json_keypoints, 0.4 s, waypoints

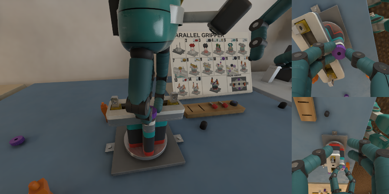R 344 -250 223, 0 31 -95, -100 -8 -2, 24, tips 0 -21 145, 12 20 147, -12 20 147. L 328 -41 148, 0 -1 -100, -91 42 0, 14, tips 0 16 145, 12 -15 146, -12 -15 146. Base. Head -9 30. Camera 197 -15 249, 85 -14 -51, -16 -99 0
{"right": {"points": [343.9, -287.7, 337.2, 365.9, -248.6, 223.8, 321.8, -251.9, 222.7], "thumb": [0.0, -21.5, 145.0], "index": [11.5, 19.6, 146.5], "middle": [-11.5, 20.3, 146.6]}, "left": {"points": [327.8, -40.5, 268.3, 312.6, -33.9, 148.2, 343.4, -48.4, 148.4], "thumb": [0.0, 15.8, 144.9], "index": [11.5, -15.5, 146.2], "middle": [-11.5, -15.1, 146.2]}, "base": [0.0, 0.0, 0.000], "head": [-0.162, 0.532]}

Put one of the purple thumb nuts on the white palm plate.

{"right": {"points": [343.7, -287.7, 337.3, 365.8, -248.6, 223.9, 321.6, -252.0, 222.8], "thumb": [0.0, -21.6, 145.0], "index": [11.5, 19.7, 146.5], "middle": [-11.5, 19.5, 146.4]}, "left": {"points": [328.8, -38.5, 268.5, 326.4, -29.9, 148.4, 332.7, -49.4, 148.6], "thumb": [0.0, -1.2, 137.9], "index": [11.5, -2.5, 141.2], "middle": [-11.5, -1.2, 141.2]}, "base": [0.0, 0.1, 0.000], "head": [-0.160, 0.532]}
